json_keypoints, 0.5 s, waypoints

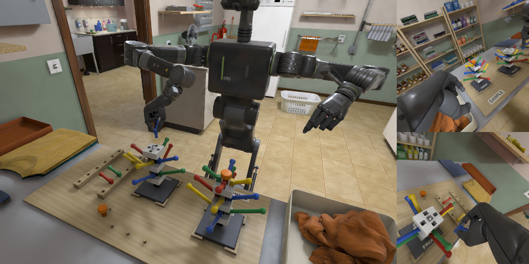R 470 -192 239, 7 3 -100, 37 -93 -1, 0, tips 15 37 124, 16 59 125, 6 44 67, -10 41 59, -20 38 54. L 362 326 311, 14 -39 -91, -93 26 -26, 18, tips 15 -24 124, 16 -70 125, 6 -44 74, -10 -40 66, -22 -39 60. Base. Camera 1063 235 644, -80 -34 -50, -40 92 2
{"right": {"points": [461.7, -196.0, 358.6, 466.6, -182.5, 239.0, 473.9, -201.1, 238.9], "thumb": [14.9, 36.9, 123.6], "index": [16.3, 58.8, 125.0], "middle": [6.2, 43.8, 66.8], "ring": [-9.6, 40.5, 59.0], "little": [-20.4, 38.1, 53.9]}, "left": {"points": [344.2, 372.2, 419.9, 343.8, 330.5, 305.8, 379.2, 320.8, 315.6], "thumb": [15.1, -23.8, 124.0], "index": [15.6, -69.9, 125.3], "middle": [6.0, -43.8, 74.1], "ring": [-9.7, -40.4, 65.9], "little": [-21.6, -39.1, 59.9]}, "base": [0.0, 0.0, 0.000]}

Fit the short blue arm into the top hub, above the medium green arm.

{"right": {"points": [514.5, -153.0, 375.7, 523.3, -143.1, 256.0, 522.2, -163.1, 256.0], "thumb": [20.1, 74.2, 103.2], "index": [23.1, 23.0, 104.1], "middle": [6.1, 43.8, 66.6], "ring": [-9.9, 40.1, 58.4], "little": [-19.8, 38.0, 53.9]}, "left": {"points": [344.2, 372.6, 421.4, 344.3, 330.8, 307.4, 379.4, 321.3, 317.1], "thumb": [15.1, -23.9, 124.0], "index": [15.5, -69.5, 125.2], "middle": [5.9, -43.9, 74.3], "ring": [-9.7, -40.5, 65.9], "little": [-21.1, -39.1, 59.3]}, "base": [0.1, 0.2, 0.000]}
